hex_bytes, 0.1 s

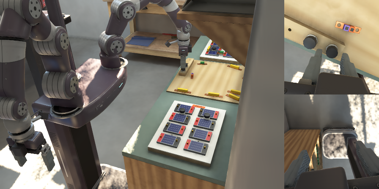R -382 623 572, 1 100 1, -97 0 24, 94. L 188 708 1348, 1 100 0, -14 0 -99, 38. Base. Camera 782, -4 56 83, 100 7 0

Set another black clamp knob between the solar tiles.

80080080080080080000080180481F800800800987800800800
